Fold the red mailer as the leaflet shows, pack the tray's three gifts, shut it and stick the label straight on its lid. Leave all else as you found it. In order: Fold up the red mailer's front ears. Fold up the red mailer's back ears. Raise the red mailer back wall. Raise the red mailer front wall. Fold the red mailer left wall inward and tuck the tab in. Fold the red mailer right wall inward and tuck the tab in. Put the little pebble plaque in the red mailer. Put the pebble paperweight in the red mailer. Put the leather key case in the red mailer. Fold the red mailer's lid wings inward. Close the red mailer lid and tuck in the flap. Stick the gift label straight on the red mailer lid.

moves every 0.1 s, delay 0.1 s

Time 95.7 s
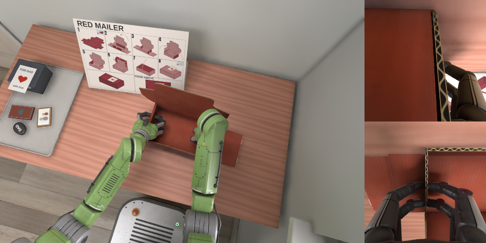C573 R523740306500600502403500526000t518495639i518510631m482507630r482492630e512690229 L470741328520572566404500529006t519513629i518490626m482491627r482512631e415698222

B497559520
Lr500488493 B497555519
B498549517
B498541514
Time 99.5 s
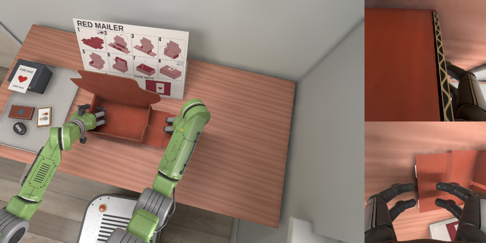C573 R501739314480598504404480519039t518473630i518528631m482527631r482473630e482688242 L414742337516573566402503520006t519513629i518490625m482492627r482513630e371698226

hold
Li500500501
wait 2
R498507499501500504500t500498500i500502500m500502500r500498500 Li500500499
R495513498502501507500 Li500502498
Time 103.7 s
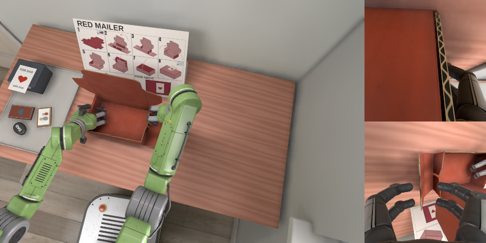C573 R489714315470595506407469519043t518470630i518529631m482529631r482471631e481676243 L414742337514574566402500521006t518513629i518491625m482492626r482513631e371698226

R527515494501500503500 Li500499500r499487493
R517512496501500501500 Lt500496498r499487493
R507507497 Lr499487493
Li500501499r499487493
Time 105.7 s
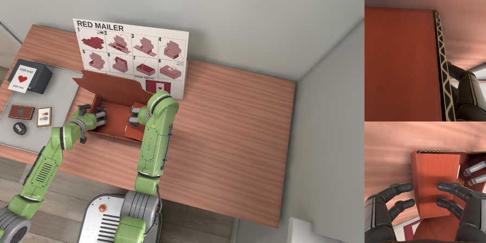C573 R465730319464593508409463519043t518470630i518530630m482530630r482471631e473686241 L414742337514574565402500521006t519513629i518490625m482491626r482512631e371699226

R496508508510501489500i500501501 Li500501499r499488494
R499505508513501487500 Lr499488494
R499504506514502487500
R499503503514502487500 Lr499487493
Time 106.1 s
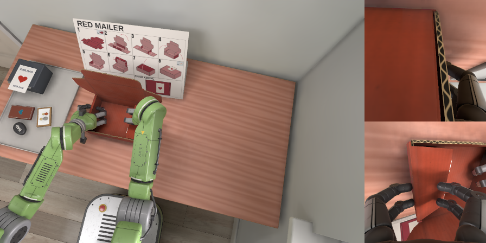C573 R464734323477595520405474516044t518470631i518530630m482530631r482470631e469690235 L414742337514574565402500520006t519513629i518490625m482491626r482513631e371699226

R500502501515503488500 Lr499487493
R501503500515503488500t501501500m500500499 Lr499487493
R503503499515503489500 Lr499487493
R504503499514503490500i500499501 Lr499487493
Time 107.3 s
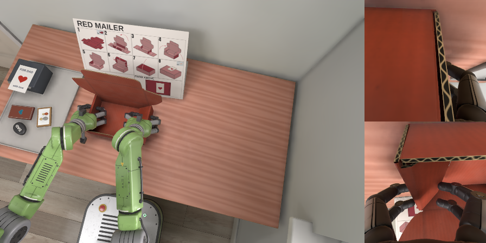C573 R466735325506583556402495518044t518471631i518531631m482529630r482471631e465697214 L413742337514574566402500520007t519513629i518490626m482491626r482513631e371699227

R502505499505502497500t500503500m500495500r500505500 Li500501499r499487493
R502505499505502497500m500496500r500504500 Lr499487493
R502505500505501496500t500502500 Li500500501r499487493
R501504500505501497500 Lr499487493
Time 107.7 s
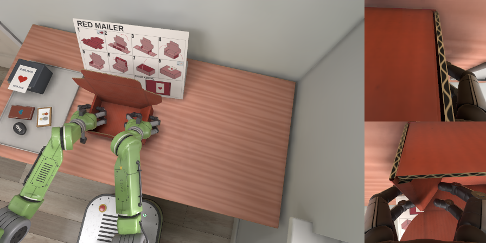C573 R466737325511579561402498520039t518476631i518531631m482523630r482477631e465697211 L413742337514574566402500520006t519513629i518491625m482491626r482513631e371699227

R501503500503501498500t500500499i500495498m500497499r500504498 Lr499487493
Rt500505497i500486495m500488495r500513494 Lr499487493
Rt500510494i500478490m500481490r500520489 Li500501499r499487493
Rt500510495i500480491 Lr499487493
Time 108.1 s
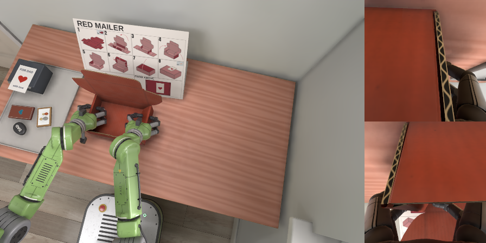C573 R467738325514576564402500521035t518478629i518529630m482519629r482480630e465698209 L414742337514574566402500520007t519513629i518490626m482491626r482513631e371699227

Rt500508498i500488497m500491497r500516493 Lr499487493
R498499499501499500500t500509497i500488496m500488495r500520490 Lr499487493
R499500499502499499500t500510495i500486494m500486493r500521488 Lr499487493
R500501499502500499500m500486491r500522486 Lr499487493
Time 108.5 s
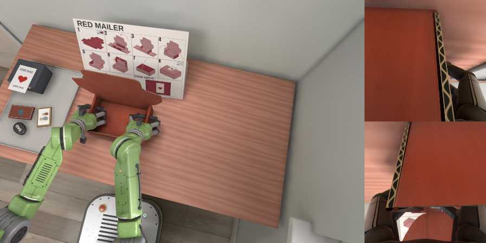C573 R467738325514575564402499521021t518483629i518520628m482512627r482483629e465698209 L413742337514574566402500520006t519513629i518490625m482491626r482513631e371699226

R500502499502500499500i500485493 Lr499487493
R501502499502499499500m500485490 Lr499487493
R502503499502500498500i500485494 Lr499487493
R501503499502500498500 Lr499487493
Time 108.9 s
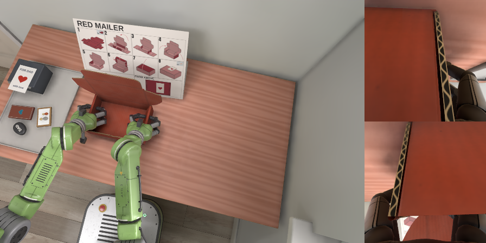C573 R468738325513574566402499521021t518483628i518520627m482512627r482484630e465698207 L413742337514574566402500520006t519513629i518490625m482491626r482513631e371699226

R501503499 Lr499487493
Ri500486495 Li500500501r499487493
Lr499487493
Lr499487493
Li500501499r499487493
Li500501498r499487493
Ri500487496m500484489 Lr499487493
Lr499487493
R501504499 Li500501500r499487493
R501506499 Li500500501r499487493
R501507499 Lr499487493
R501509499
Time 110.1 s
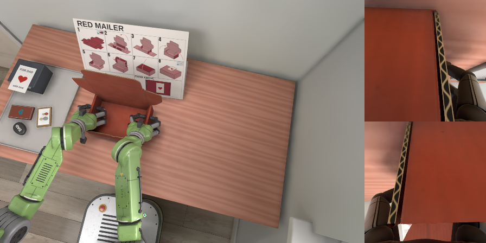C573 R468738325514572568402499521020t518484628i518520627m482512627r482484630e465698207 L413742337514574566402500520006t519513629i518490625m482491626r482513631e371699227

R501511499t501509496i500487498r500521485 Lr499487493
R501512499
R501514499i500484493m500486491r500520487
R501515498 Li500501499
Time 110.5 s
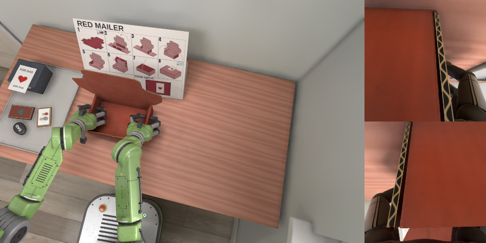C573 R468738326514572568402499521020t519484628i518520627m482512627r482484630e465698207 L413742337514574566402500520007t519513629i518490626m482491626r482513631e371699227

R501516498 Lr499487492
hold
Lr499487492
Lr499487492
hold
R501517498t500506497i500489497m500490495r500516491
R501520498498500497500t500503499i500492499m500493498r500512494 Lr499487492
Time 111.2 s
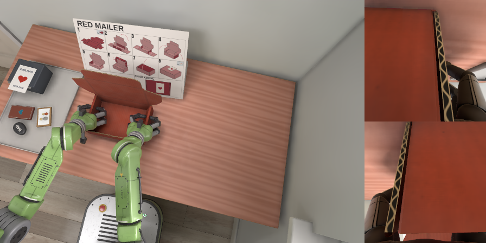C573 R468738326514571569402499521020t519484628i518520626m482512626r482484629e465698206 L413742337513574566402500520006t519513629i518490625m482491626r482513631e371699227

R502522498498500496500t500502499i500495500m500496499r500510495 Lr499487492
R502521498498499495500t499500500i500495500m500497500r500508496 Lr499487492
R503516498i500495499m500496499r500507497 Lr499487492
Rt500499501i500494499m500496499r500507498 Li500500501
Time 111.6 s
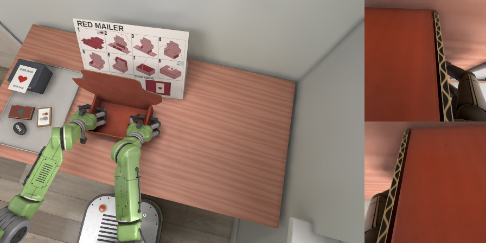C573 R468742326517571568402503521026t519483628i518525629m482516628r482483629e465699207 L413742336513574566402500520006t519513629i518490625m482491626r482512631e371699227

R502512497i500494498m500496499r500506498 Lr499487492
Rt500499501i500495499m500496499 Lr499487492
Rr500505499 Lr499487493
R502510498t500503498i500490496m500491496r500511495 Li500501499
R502508498501500500500t500508495i500482491m500484491r500518490
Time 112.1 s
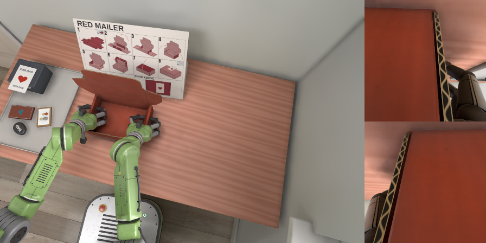C573 R468742326518572567402504521027t518482629i518525630m482517629r482483629e465698208 L413742336513574566402500520007t519513629i518490626m482491626r482512631e371699227

R502506498501500501500t500511495i500478489m500480489r500521488 Lr499487492
R502505498501499502500t500509495m500480488 Lr499487493
R501503498502499502500r500521488 Li500499500
R501502498i500482490
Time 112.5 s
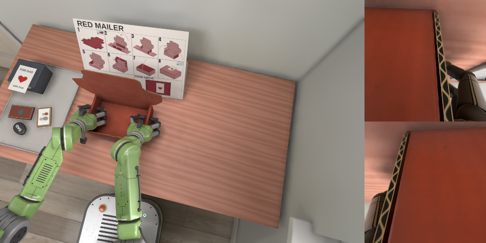C573 R468742326516573566402502522021t518484628i518521629m482515629r482484629e465698208 L414742336513574566402500520006t519513629i518490626m482491626r482512631e371699226

R500501498502498501500t500509495i500485491m500483490
Ri500487492r500521487 Li500502499r499487493
Rt500509494i500490494m500486491 Lr499487493
Rm500486492 Lr499487493
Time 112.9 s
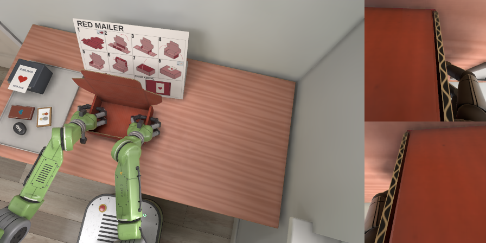C573 R468742325516573566403501522016t518484629i518516627m482512627r482484629e465698207 L414742336513574566402500520007t519513629i518490626m482491626r482512631e371699226

Ri500490495 Li500501499r499487493
R500504499t500505496i500495498m500491495r500516491
R501507499502498498500t500503497i500499499m500494497r500512493
R501510498501498497500t500501498i500502501m500497499r500509495 Lr499487493
R501513498501498497500t500500499i500504502m500499500r500507496 Lr499487493
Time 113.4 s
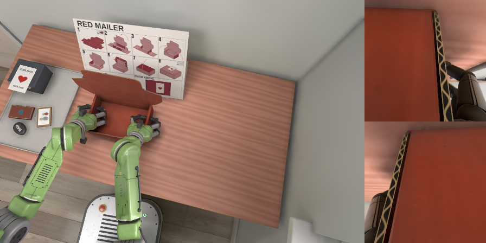C573 R468742325517573566403503523017t518484628i518517627m482512628r482484629e465698207 L414742336513574566402500520006t519513629i518490625m482491626r482512631e371699226

R501514498501498498500t500499500i500505503m500500501r500506497
R501514498t500498501i500502500r500505498
Rt500498501m500501500r500504499
Rt500498501i500500499 Lr499487492
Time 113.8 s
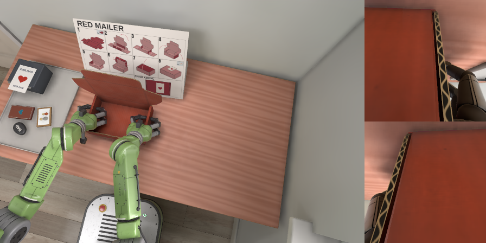C573 R468743325519574565403505523022t518482628i518520629m482513628r482484629e465698208 L414742336513574566402500520006t519513629i518490625m482491626r482512631e371699227

Ri500501500m500501500r500503499 Li500500501r499487492
R502511498t500501500i500499500m500499500r500505498 Lr499487492
R502508498504498501500t500506497i500492497m500492496r500512494 Lr499487492
R501507498504498502500t500511494i500485492m500485491r500520489 Li500501499
R501507499t500510494i500485491m500484490r500521487
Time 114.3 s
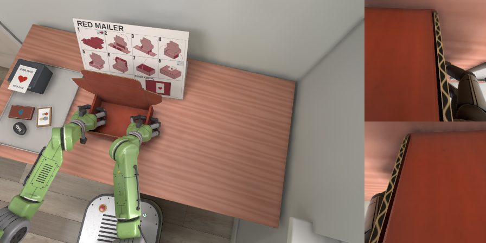C573 R468743325519574565403505523020t518483629i518518628m482513628r482484629e465698209 L413742336513574566402500520007t519513629i518490626m482491626r482512631e371699227

Ri500487493
R500500500500500500500t500508495 L500500500500500500500r499487493
Rr500520488
Ri500491495 L501500501i500499500
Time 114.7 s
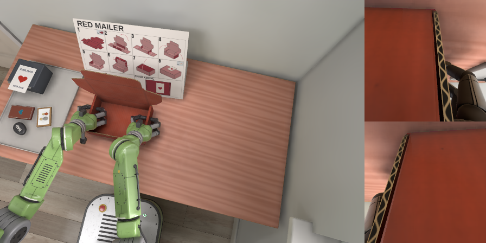C573 R468743325520575563403505524013t518485628i518514627m482511627r482485629e465698210 L413742336513575565402500519006t519513629i518490626m482491626r482513631e371699227

Ri500497499m500488492 Lm500513490
Lr499487493
R499502498503497501500 Lt500494497i500505497m500517486r499483490
R500505497505495502500m500488491 L503503501503501499500t500492495i500509494m500520483r499480487
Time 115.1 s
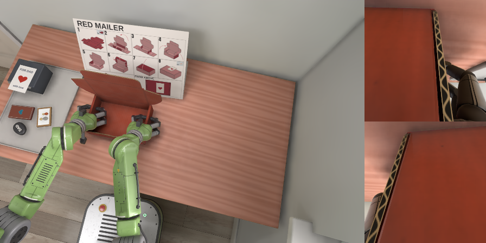C573 R469743326520575563403505525008t519486628i518510625m482509627r482487628e465698210 L413742336513575565402500520007t519513629i518490626m482491626r482513631e371699226

R500506496507494502500 L503504501504501498500i500508495
R500504496507494503500i500498499 L503504501i500507496r499479487
R499503497505495505500t500507495m500489492r500519487 L503505501502500499500r499479487
Ri500499500 Lm500520484
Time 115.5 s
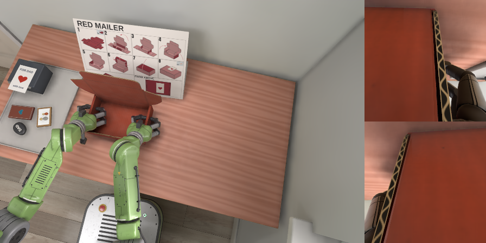C573 R468742325518573566403503523008t519485628i518509625m482508627r482486629e465698208 L414742336514573567402500520005t519512629i518491625m482491625r482513630e371699226

Rt500508494m500490493r500520486 Li500506497m500520483
Ri500500501 Lt499490493i500507496m500516492r500478485
hold
R499505498504494502500t500506496i500504502m500493495r500516489
R500508498504494501500t500503498i500508504m500498498r500512492
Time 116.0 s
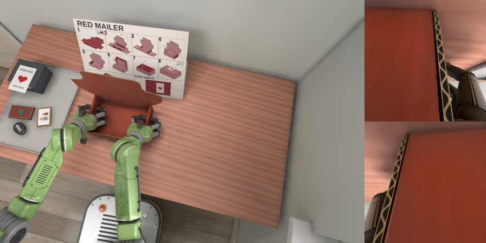C573 R469742325518573566403502524008t519485628i518509625m482508626r482486629e465698207 L414742336514573567402500520005t518512629i518491625m482491626r482513630e371699226

R500512498504494499500t500500499i500506501m500501500r500509494
R500516498503494499500t499499499i500506500m500504501r500507495
R501518497503494499500t499498500i500505500r500504498
R502518497t500498501i500505502m500505502r500504499
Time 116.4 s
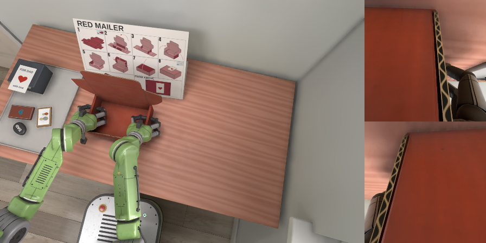C573 R468742325519573566403505523016t519483628i518515627m482509626r482484629e465698208 L414742336514573567402500520005t517513629i518491625m482491626r482512630e371699226

R502517497t500498501i500505502m500504502r500503499 L502504501
Rt500498501
Ri500503501m500502501r500504499
R503515496t500501499i500499499m500498499r500507497
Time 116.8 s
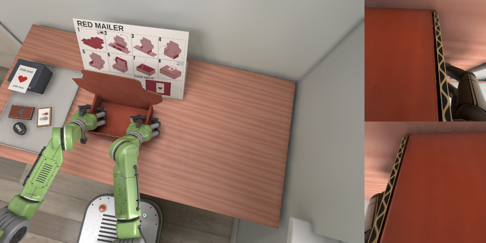C573 R468743326519573565403506522024t518480629i518520628m482514629r482482630e465698209 L414742336513574566402500520005t517512629i518491625m482491626r482512631e371699227

R503511496505497502500t500507497i500492496m500491495r500514493
R502507497506497504500t500512494i500484492m500484490r500522488
R502506497i500485492m500486491r500522487
Rt500514494i500487495m500487495r500525487
Ri500493499m500487494r500524486
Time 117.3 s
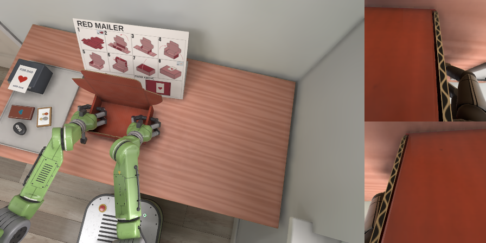C573 R468743325519573565403504524008t518484628i518508622m482507624r482485629e465698208 L414742336513574566402500520005t517512629i518491625m482491626r482512630e371699226

R501501500500500500500 L501500500500500500500t501490493i499507495m499517490r499479485
Rt501512492m500486492
Ri500494497
hold
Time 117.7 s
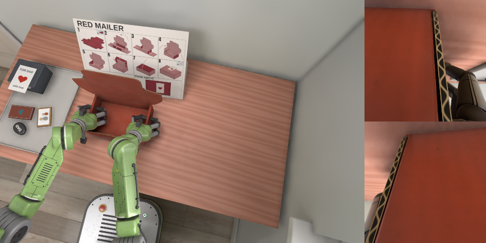C573 R469743325521574563404506526005t518486630i518507624m482508626r482487630e465698209 L414742336513575565402500519005t518512629i518491625m482491626r482512630e371699227

hold
R498501498504496504500 L501501499503501499500
R498502497506495506500 L501503500504501499500
R498503497505496505500 L501504500504501499500
